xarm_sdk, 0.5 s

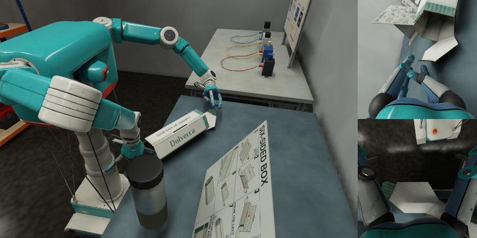R 324 -203 791, -4 -3 -100, 80 60 -5, 126, tips 0 -105 99, 104 0 100, 0 105 98, -104 0 100. L 601 135 871, 20 -96 -21, -96 -16 -23, 0, tips 0 -21 112, 18 0 131, 0 -25 131, -18 0 131. Base. Camera 607 -709 1430, -16 78 -60, 98 19 -2
right.set_servo_cartesian([324.1, -202.7, 791.1, -177.0, -0.1, 126.7])
right.set_gripper_position(850)
right.move_thumb(0.0, -105.0, 98.9)
right.move_index(104.0, 0.0, 100.2)
right.move_middle(0.0, 105.3, 98.5)
right.move_ring(-104.0, 0.0, 100.2)
left.set_servo_cartesian([600.7, 134.6, 870.8, -132.5, -72.1, -126.8])
left.set_gripper_position(0)
left.move_thumb(0.0, -21.0, 112.1)
left.move_index(17.7, 0.0, 130.9)
left.move_middle(0.0, -24.7, 130.6)
left.move_ring(-18.4, 0.0, 130.8)
base.move(0.0, 0.0, 0.0)

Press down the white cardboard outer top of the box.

right.set_servo_cartesian([322.7, -203.6, 787.8, -175.2, 0.0, 126.8])
right.move_thumb(0.0, -106.0, 98.1)
right.move_index(105.8, 0.0, 98.4)
right.move_middle(0.0, 104.3, 99.5)
right.move_ring(-105.6, 0.0, 98.4)
left.set_servo_cartesian([566.1, 70.0, 931.4, -132.2, -65.6, -126.6])
left.move_thumb(0.0, -23.2, 109.8)
left.move_index(17.6, 0.0, 130.9)
left.move_middle(0.0, -21.3, 130.0)
left.move_ring(-18.1, 0.0, 130.7)
base.move(0.2, 0.0, 0.0)
